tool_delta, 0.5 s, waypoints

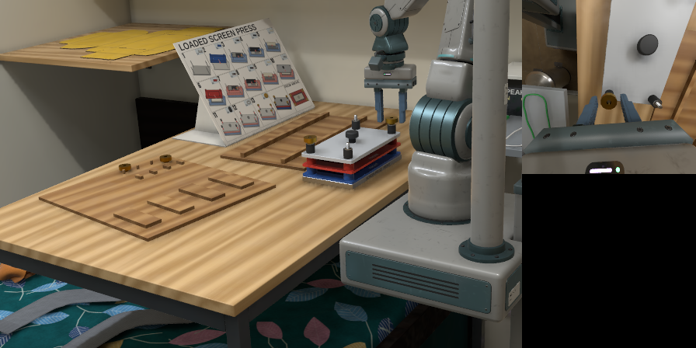R 267 514 1829, 1 100 0, -91 1 41, 41. Base. Camera 1461, -2 33 94, 100 7 0

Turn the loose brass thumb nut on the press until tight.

R501500500500500498459 B500500500
